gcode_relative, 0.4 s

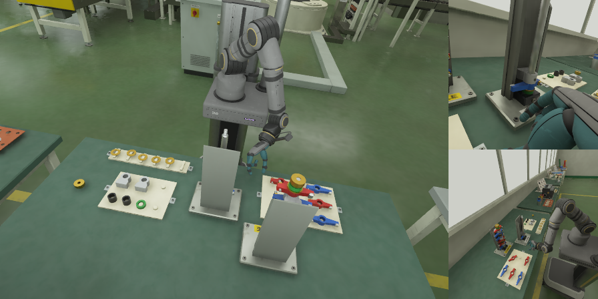R 440 171 74, 57 21 -80, 48 -87 11, 27, tips 13 12 104, 13 66 105, 5 36 62. Base. Camera 1080 92 721, -75 -6 -66, -17 98 10

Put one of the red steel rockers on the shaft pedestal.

G91 G1 X-27.2 Y51.4 Z-10.4 A-2.8 B2.1 C12.4 S27.1
